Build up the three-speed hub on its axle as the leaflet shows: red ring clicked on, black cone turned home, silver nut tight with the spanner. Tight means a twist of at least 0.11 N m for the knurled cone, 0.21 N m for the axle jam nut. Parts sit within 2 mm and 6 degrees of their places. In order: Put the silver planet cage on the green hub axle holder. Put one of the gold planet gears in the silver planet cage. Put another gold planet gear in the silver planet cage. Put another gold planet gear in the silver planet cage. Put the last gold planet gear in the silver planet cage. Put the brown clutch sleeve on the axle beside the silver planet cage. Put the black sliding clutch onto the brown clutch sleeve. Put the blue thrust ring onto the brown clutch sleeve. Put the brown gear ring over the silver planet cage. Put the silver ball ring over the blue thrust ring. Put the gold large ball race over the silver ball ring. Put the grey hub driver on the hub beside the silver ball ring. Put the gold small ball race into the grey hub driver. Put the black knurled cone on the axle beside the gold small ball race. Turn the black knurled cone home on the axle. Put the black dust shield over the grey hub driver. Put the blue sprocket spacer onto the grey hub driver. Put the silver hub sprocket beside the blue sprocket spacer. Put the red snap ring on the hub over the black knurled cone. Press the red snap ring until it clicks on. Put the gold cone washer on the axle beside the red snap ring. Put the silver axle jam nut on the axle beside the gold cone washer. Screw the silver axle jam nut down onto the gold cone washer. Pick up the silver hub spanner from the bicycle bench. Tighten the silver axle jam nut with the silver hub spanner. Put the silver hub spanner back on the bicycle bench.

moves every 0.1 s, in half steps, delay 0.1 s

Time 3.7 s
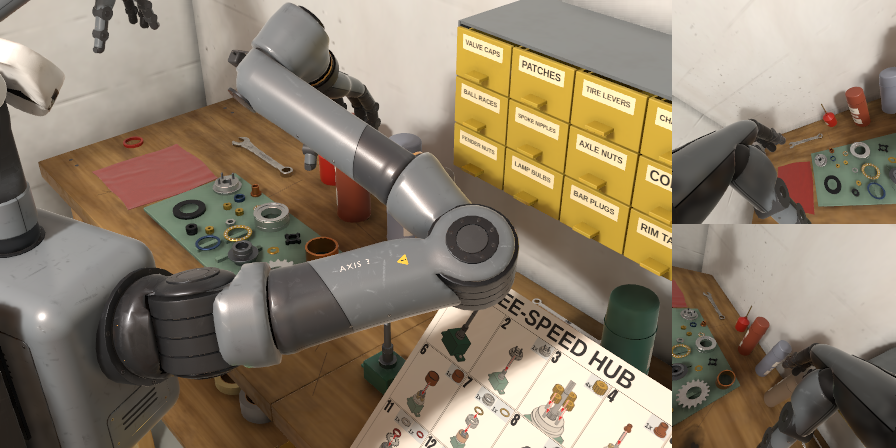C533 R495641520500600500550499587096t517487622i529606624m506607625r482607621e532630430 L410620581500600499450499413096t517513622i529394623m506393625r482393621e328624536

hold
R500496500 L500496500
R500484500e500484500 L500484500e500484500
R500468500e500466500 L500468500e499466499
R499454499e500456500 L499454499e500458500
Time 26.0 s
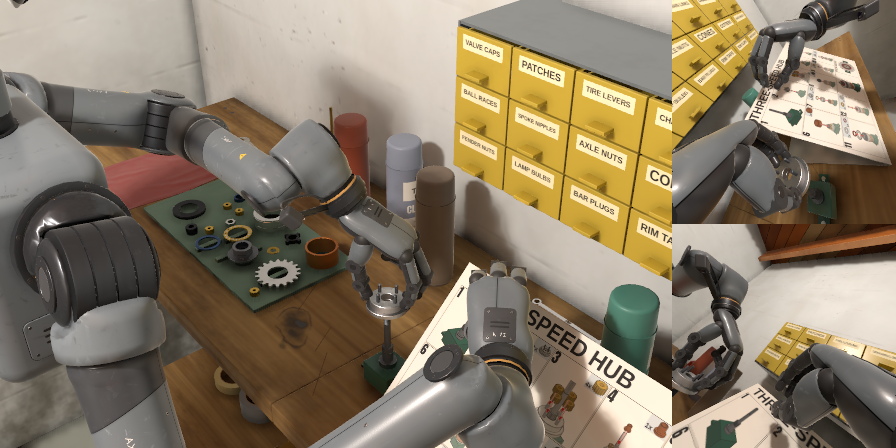C533 R541662450516556581509417556013t517532624i525561624m506561624r486561621e452685386 L511677477500600500405500530038t518482623i526427625m506428624r486458556e427645550

hold
hold
L500508503500498503500
L501518507501498507500
L500528506503500506500
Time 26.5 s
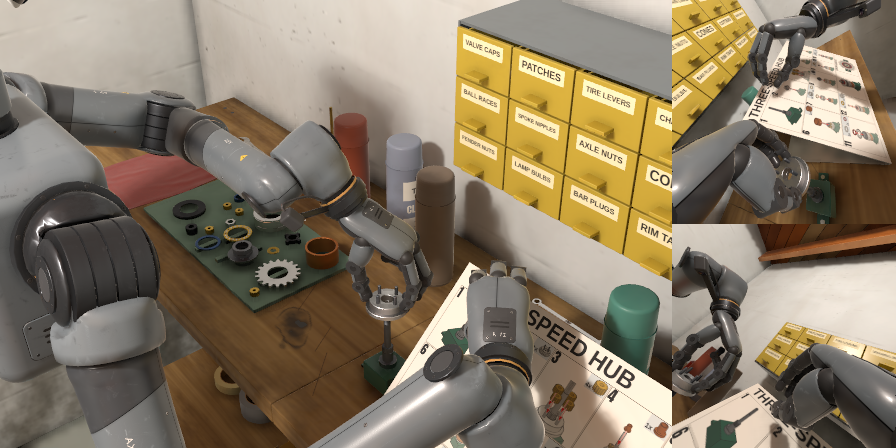C533 R541662450516556581509417555013t517532624i525561624m506561624r486561621e452685386 L511679477498600500404498529038t518482623i526427625m506428624r486458556e427645550

L499538504t500484497m500505499
L497552503
L499568504i499509498m500506500
L499586507
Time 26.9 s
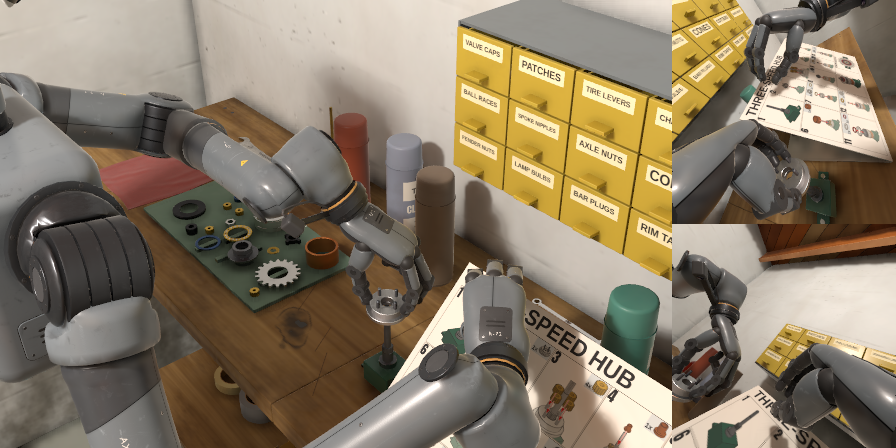C533 R539661450516556581508417555013t517532624i525561624m506561624r486561621e452684386 L511680477500600502404499529038t517482623i526428625m506429621r486458556e427646549

L510504501499500501500
L511496503499500501500
Lt501490498i500505499m500506499
Li500504500m500505500
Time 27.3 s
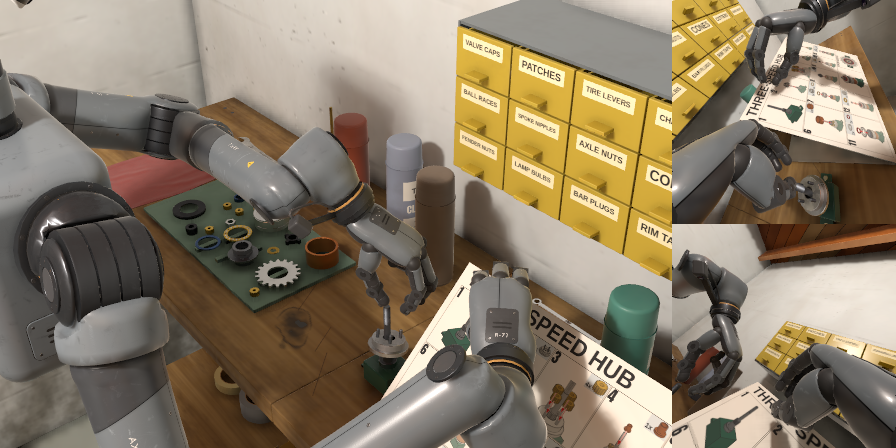C533 R542662450516556581509417556013t517532624i525561624m506561624r486561621e452685386 L513681477499600502404498529016t518468621i525436623m506434622r486457556e428646549

Lt500495500i500504500
L499500501t500496500i500504500m500504500
L504504501t500496500i500504500m500504500
Lt499505503i500499502m500501502r500502510
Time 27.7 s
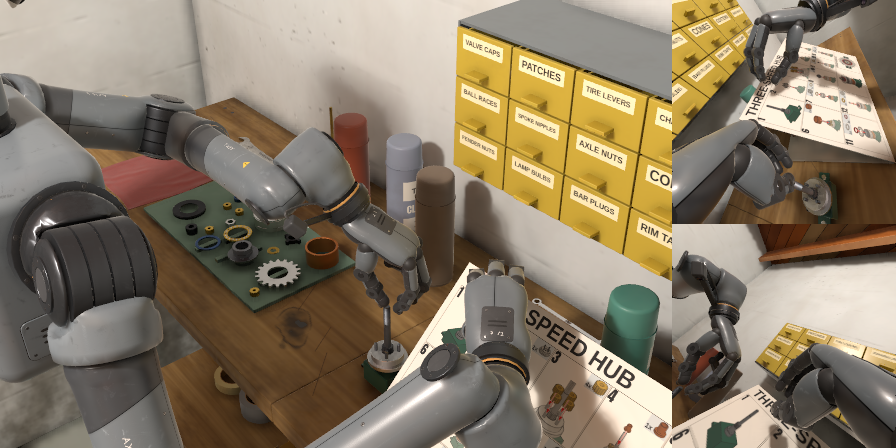C533 R540661450516556581509417556013t517532624i525561624m506561624r486561621e452685386 L512680477500600502404499529005t518462620i525441623m506440622r486457556e428646549

Lt499505503i500500502m500501502
Lt499504503i500501501m500502502
Lt500500501i500505500m500504500
Lt500496500i499505500m500505500r500500501
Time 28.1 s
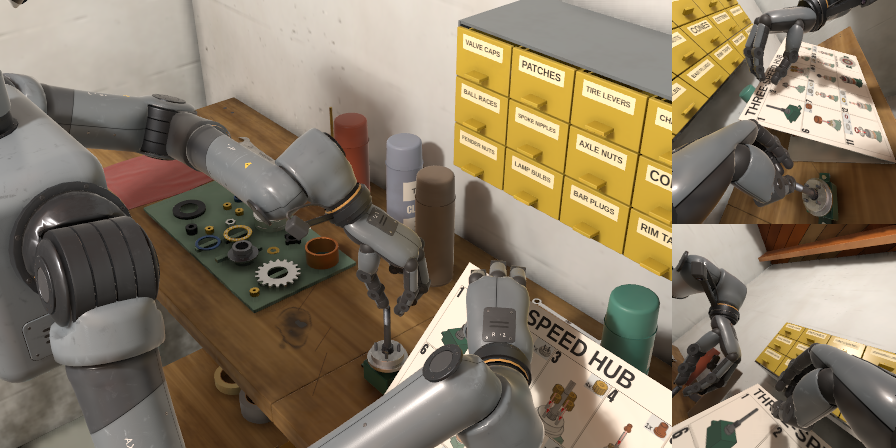C533 R540661450516556581509417555013t517532624i525561624m506561624r486561621e452685386 L512680477499600502404499529008t517466623i525442625m506442625r487460566e428646549

Lt500495500i500505500m500505500
L499494501t500504500i501495500m500495500
L492476511t500511500i501487500m500488500
L486462520t500517500i501486500m500482500
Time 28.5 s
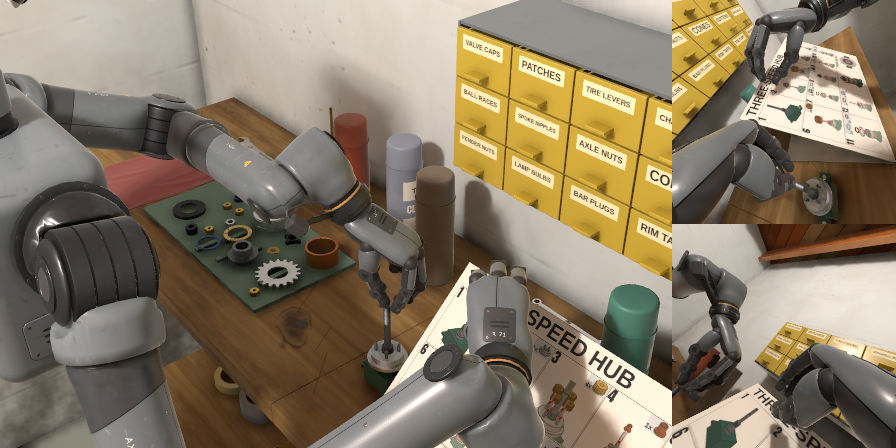C533 R541661450516556581509417555013t517532624i525561624m506561624r486561621e452685386 L512679477499600502404499529005t517465624i524444625m506443624r487460567e427646549

L486462517t500518500i502481500m500481500
L489470514t500514500i501485500m500485500
L494484506
hold
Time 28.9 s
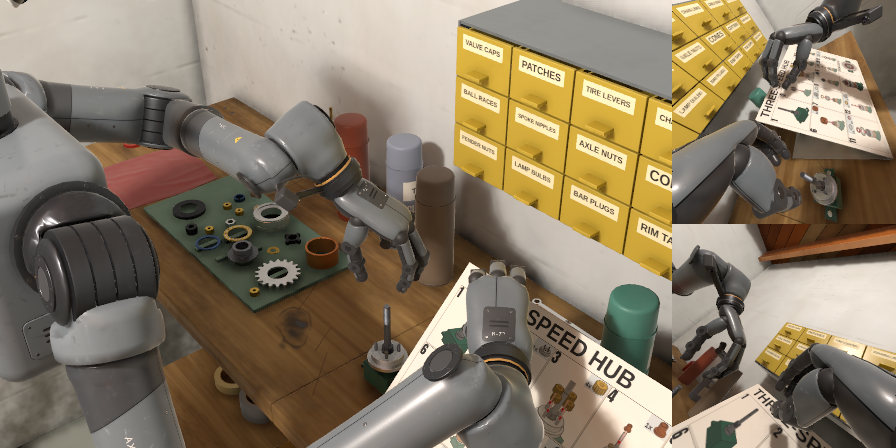C533 R541661450516556581509417556013t517532624i525561624m506561624r486561621e452685386 L509672481500600502404499529045t517484624i526423625m506422625r487460567e426644553

L500500500
hold
hold
hold
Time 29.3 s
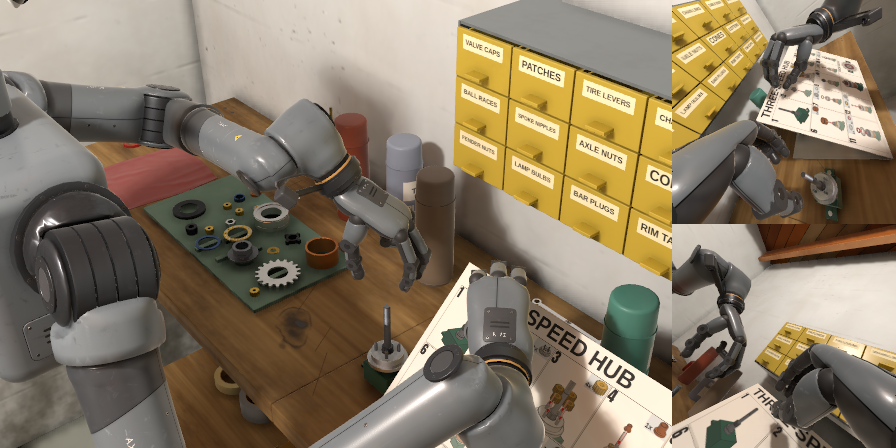C533 R541661450516556581509417555013t517532624i525561624m506561624r486561621e452685386 L509672481499600502404499529050t517487624i527420625m506420625r487460567e426643553

Lt500501500i500498500m500501500
Lt500507501i501491502m500512495
Lt500516500i502483501m500526480
Lt500522499i502481500m500531462
Lt500520497i501483497m500524461
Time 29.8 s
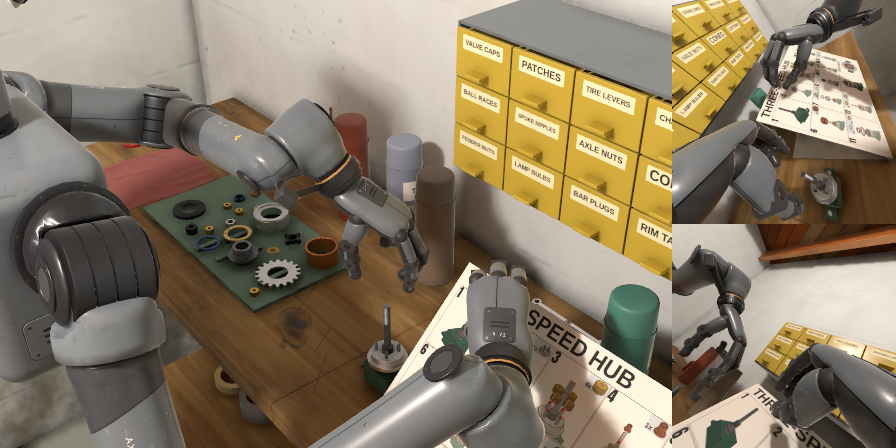C533 R541662450516556581509417555013t517532624i525561624m506561624r486561621e452685386 L509672481499600502404499529055t517493624i527411626m506433618r487460567e426643553

Lm500511471
hold
Lm500501494
hold
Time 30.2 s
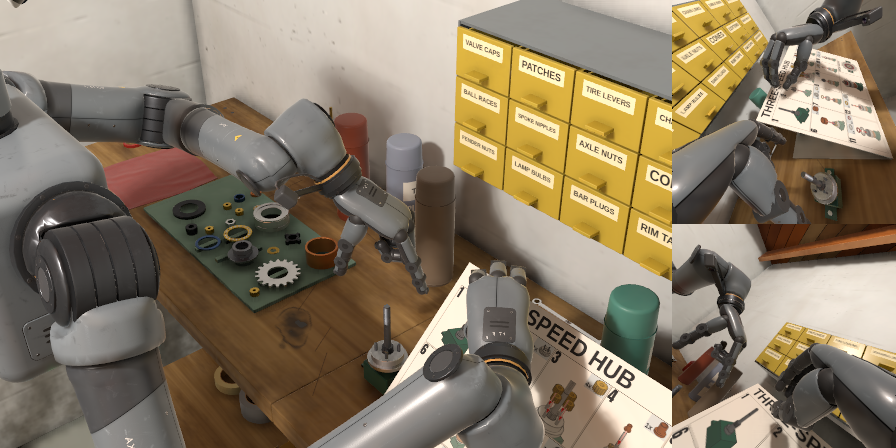C533 R541661450516556581509417556013t517532624i525561624m506561624r486561621e452685386 L509672481499600502404499529071t517512622i529395624m506456577r487460567e426643553

hold
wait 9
L482500521500492500500t500487502i499510501
L462500544500482500500t500483500i498516501
L446502565500476500500t500482496i498515499e442510544
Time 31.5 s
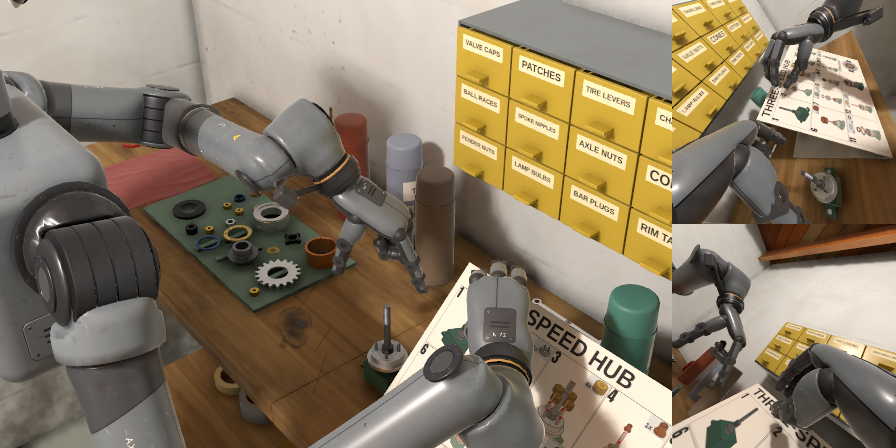C533 R541662450516556581509417555013t517532624i525561624m506561624r486561621e452685386 L508672483499600502404499527068t517511622i529397624m506457575r487460567e424644554

L435504579500470500500t501486490i499513492e428510550
L430510585500466500500t500487486i499513485e418514545
L428516584500466500500t500489489i499511486e412514540
L430522582500468500500t500489494i499510492
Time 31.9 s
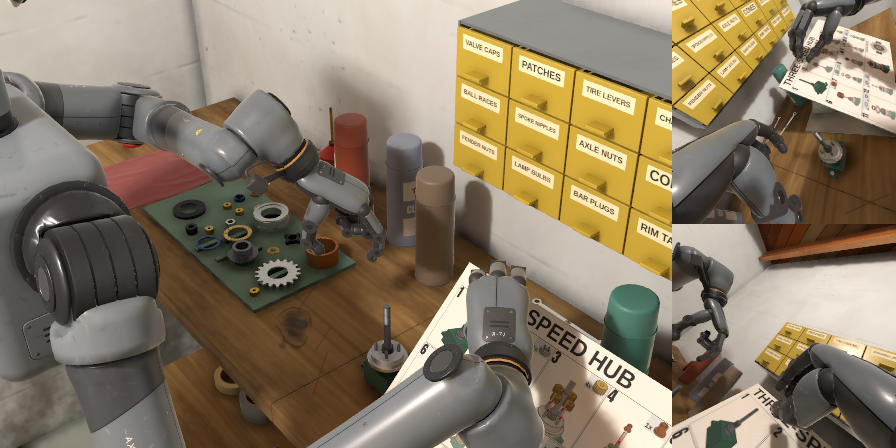C533 R541661450516556581509417556013t517532624i525561624m506561624r486561621e452684386 L495673499500600501400500505035t517489614i527418617m506457575r487460567e409647564

L431526584501468501500t500490498i499510498
L431528584501466501500t500495499i499505499
L432528582500466500500i499505500
L432528582500466500500i500504500e401490514
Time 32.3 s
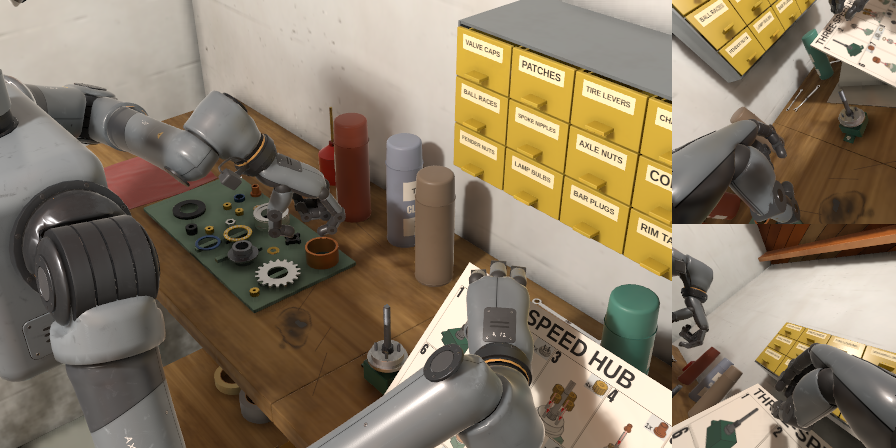C533 R541661450516556581509417555013t517532624i525561624m506561624r486561621e452684386 L480678518500600501402500480017t517477608i526430609m506457575r487460567e388649571

L432528582501466501500t500499500e402480510
L435526579501468501500t500498500e407484500
L438526577500470500500t500499500e407526472
L437528578500470500500t500498500i500503499m500500498r500500499e405560448
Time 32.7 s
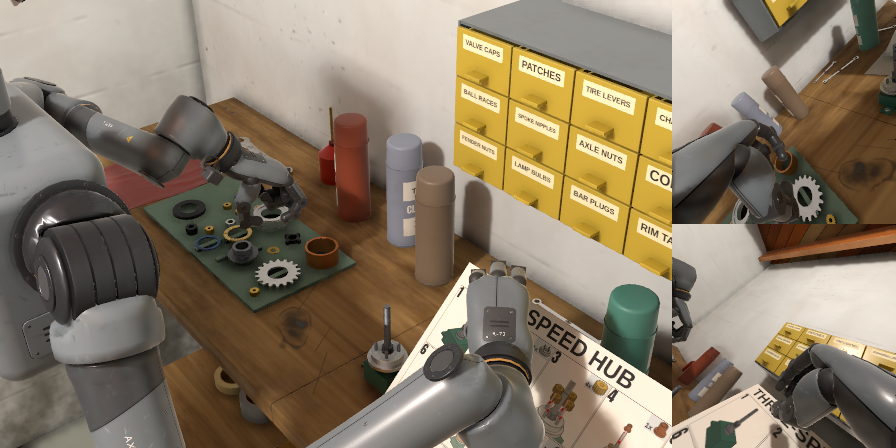C533 R541661450516556581509417555013t517532624i525561624m506561624r486561621e452684386 L466684536500600501410500456015t517476608i526434609m506457575r487460567e366647573

L434528581501468501500t500498500i500500499m500500499r500500501e409542449
L431528584501466501500i500499500r500500501e416502465
L431528584501466501500m500500501r500500501e422476476
L432528582500466500500e431468479
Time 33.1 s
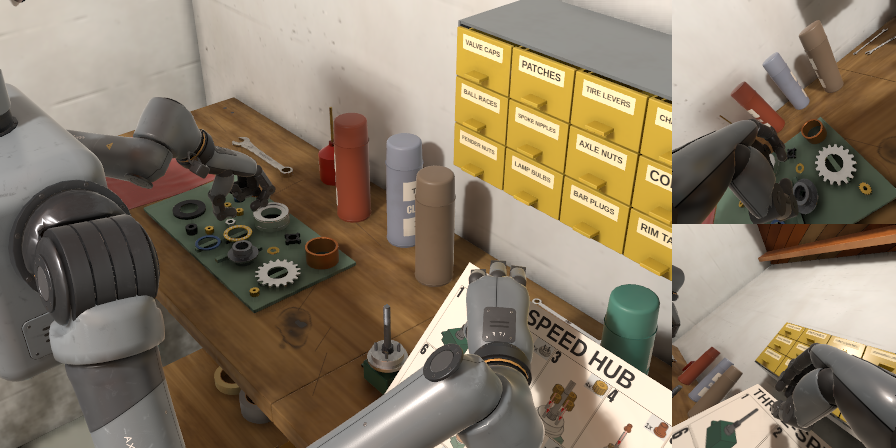C533 R541661450516556581509417555013t517532624i525561624m506561624r486561621e452684386 L452690554500600500423500436012t517474608i526435608m506457574r487460567e346653564

L434528584501466499500e438466478
L438528577503468500500
L445528567501472501500
L459530550500480500500
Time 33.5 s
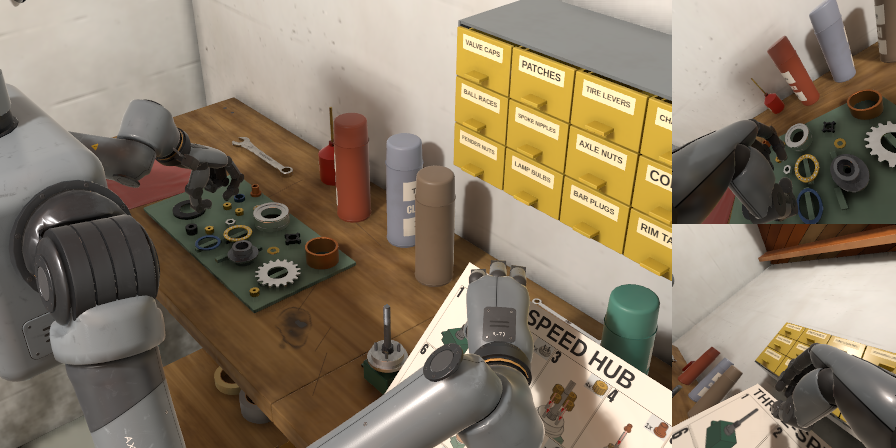C533 R541661450516556581509417555013t517532624i525561624m506561624r486561621e452684386 L437696572500600500442501419012t517473608i526434609m506457575r487460567e332646559

L475534531500488500500
L486536517501494501500
L496534507
L499522501
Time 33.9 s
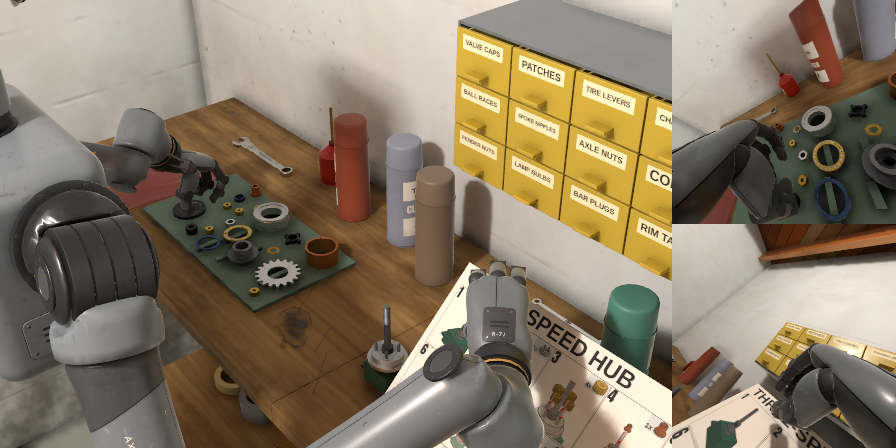C533 R541661450516556581509417556013t517532624i525561624m506561624r486561621e452684386 L431703580500600500450500413012t517473608i526434609m506457575r487460567e328646556

L500508500
hold
hold
hold
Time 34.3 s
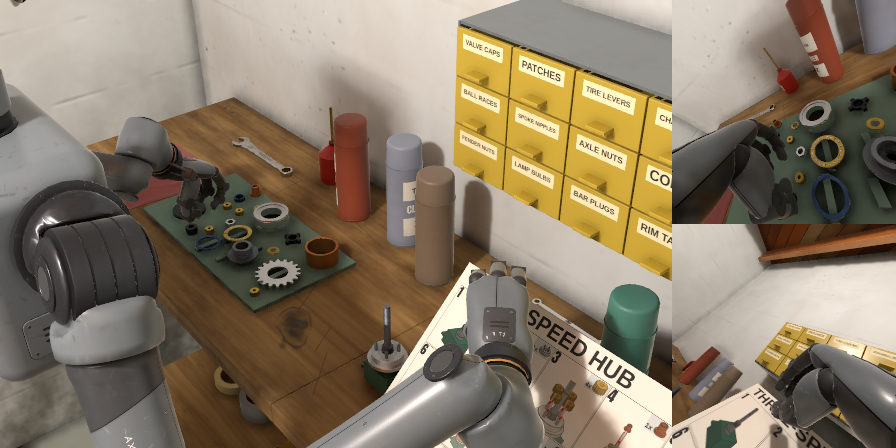C533 R541661450516556581509417556013t517532624i525561624m506561624r486561621e452684386 L431706580500600501450500413012t517473608i526434609m506457575r487460567e328648556

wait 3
L503498500
hold
L500500500
hold
L500500500
L500512500
L503526500
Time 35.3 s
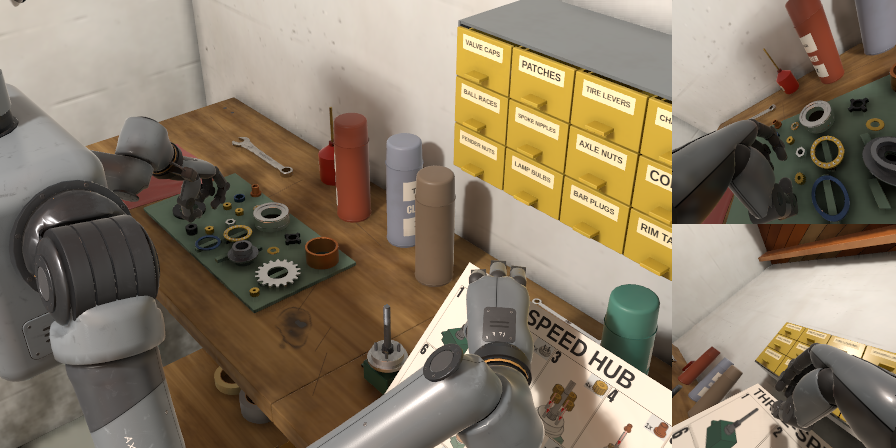C533 R541661450516556581509417556013t517532624i525561624m506561624r486561621e452684386 L431706580500600501450500413012t517473608i526434609m506457575r487460567e328648556

L503532500
L500534500e504512496
L500530500e503510497
L500524500e501510496
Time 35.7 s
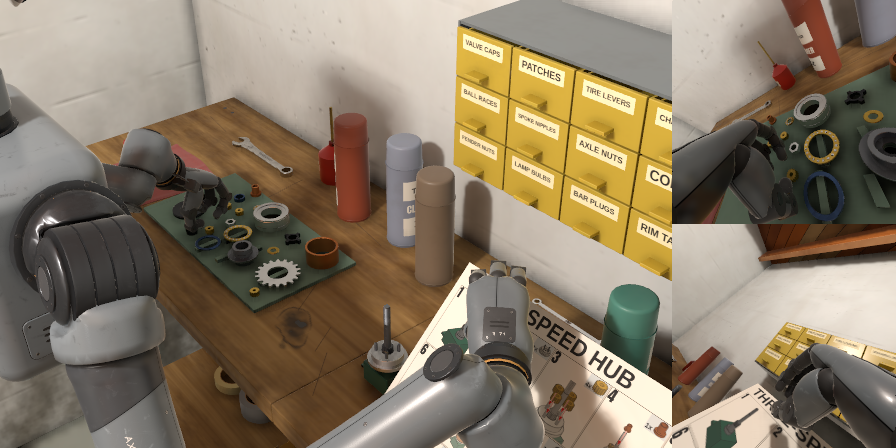C533 R541661450516556581509417556013t517532624i525561624m506561624r486561621e452684386 L432713580500600501450500413012t517474608i526434609m506457575r487460567e329651555

L500518500e501508496
L500514500e501506496
L500508500e500504497
Le500502500
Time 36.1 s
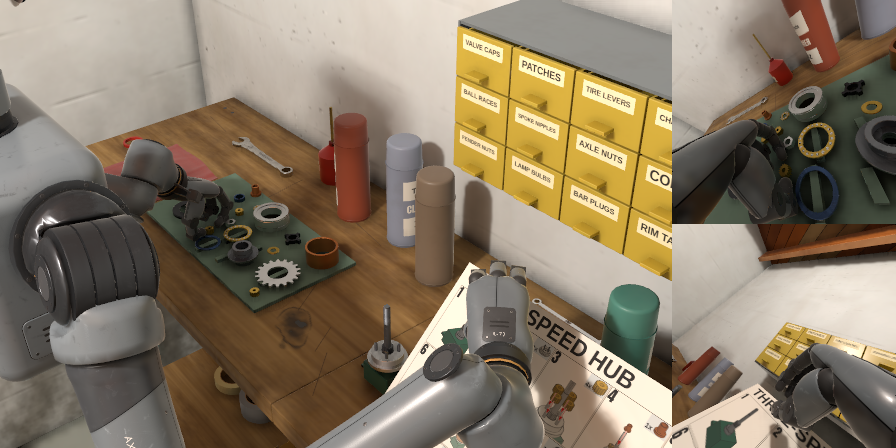C533 R541661450516556581509417556013t517532624i525561624m506561624r486561621e452684386 L432717580500600501450500413012t517473608i526434609m506457575r487460567e330653554

hold
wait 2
L499500499
L499498499
Li500501500
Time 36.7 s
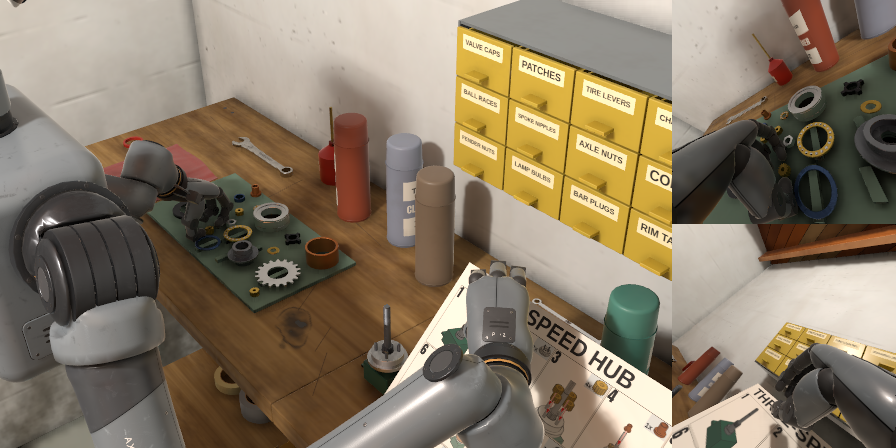C533 R541661450516556581509417556013t517532624i525561624m506561624r486561621e452684386 L431717580500600501451500413012t517473607i526434609m506457575r487460567e330653554

L499498501
L499500501
hold
L500502500i500499500
Lt500497500i500503500
Lt500495500i499505500
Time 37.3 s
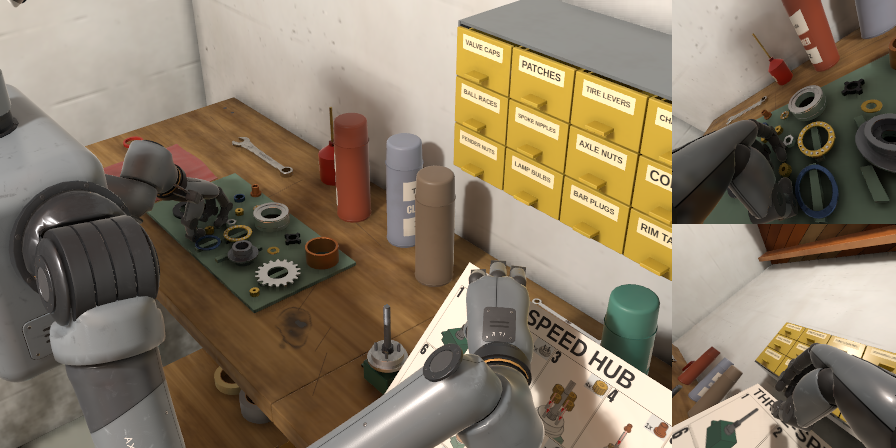C533 R541661450516556581509417556013t517532624i525561624m506561624r486561621e452684386 L431717580500600501450500413012t517474607i526434609m506457575r487460567e330653554

hold
Li499505500
Li499505500
Lt500499500i499505500
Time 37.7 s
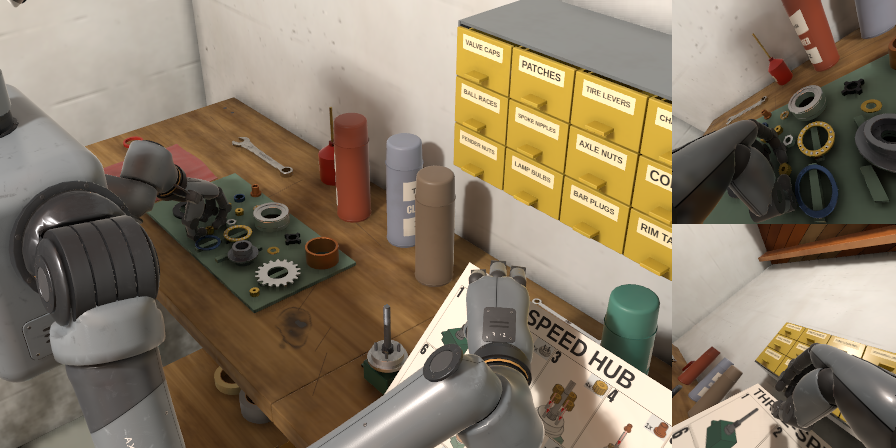C533 R541661450516556581509417556013t517532624i525561624m506561624r486561621e452684386 L431717580500600501450500413005t517469607i525440609m506457575r487460567e330653554

Lt500502500i500501500
Lt501499499i500502498m500500498r500500498
Lm500500497r500500497
Lt501496499i500503499
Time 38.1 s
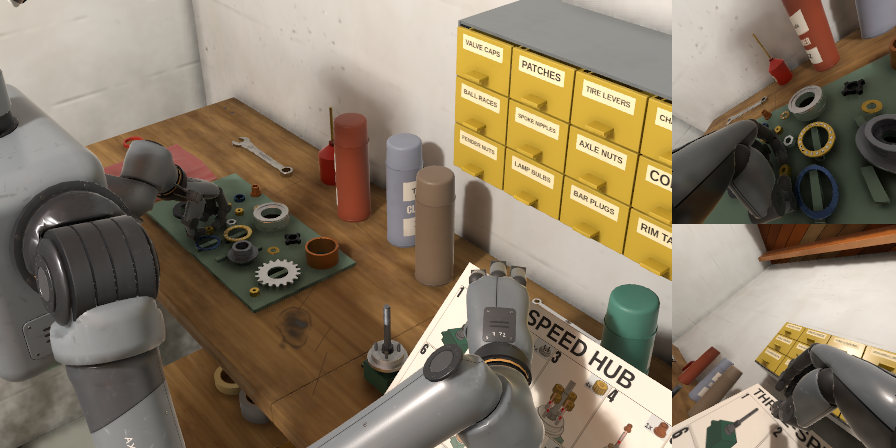C533 R541661450516556581509417556013t517532624i525561624m506561624r486561621e452684386 L431717580500600501450500413004t517470607i525442609m506456574r487460566e330653554

Lm500500497r500500497
L500500500m500500497r500500497
Lt500497499i500503499m500500497r500500497
L500498500m500500497r500500497
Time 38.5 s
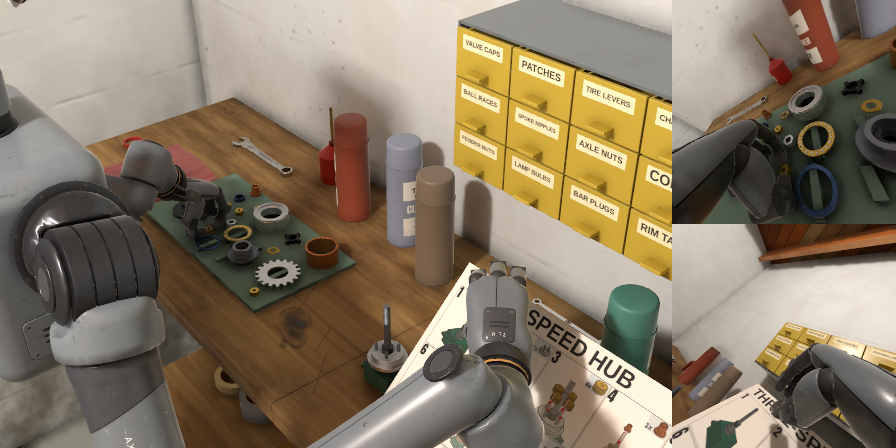C533 R541661450516556581509417555013t517532624i525561624m506561624r486561621e452684386 L431717580500600501450500413003t517469607i525442609m506456570r487460562e330653554

L500492500
L500482500
L500470500
L500462500m500499499r500499499
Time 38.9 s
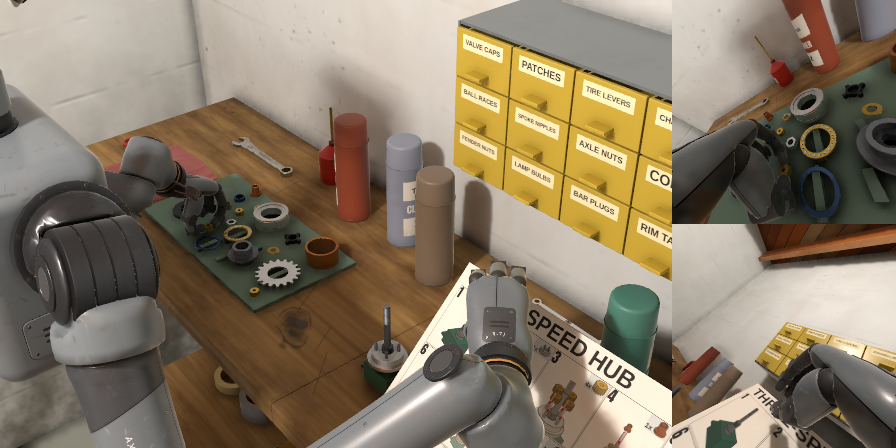C533 R541661450516556581509417556013t517532624i525561624m506561624r486561621e452684386 L431714580500600501450500413003t517469607i525442609m506456568r487460560e329652554

L503452494
L508444489e503478514
L524446473500506500500e513486518
L539454455500516500500
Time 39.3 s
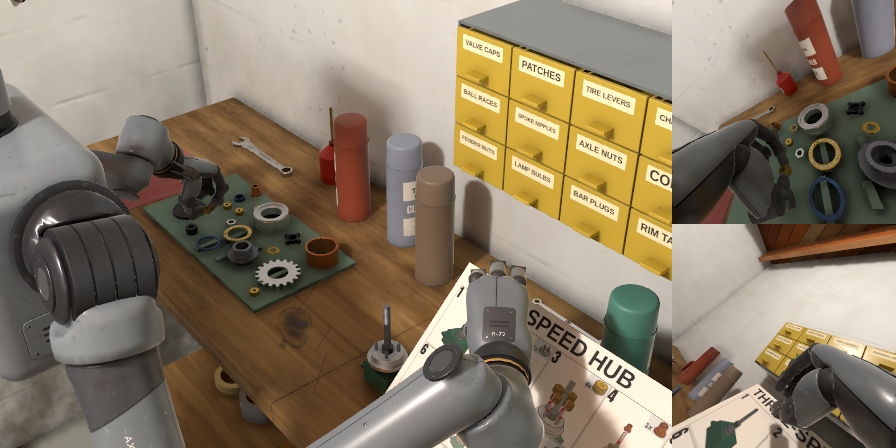C533 R541661450516556581509417555013t517532624i525561624m506561624r486561621e452684386 L433703578500600501450501413003t517469607i525442609m506455567r487459559e329648556

L555466436500522500500
L565472426500522500500
L569474422500524500500
L568476421499524501500
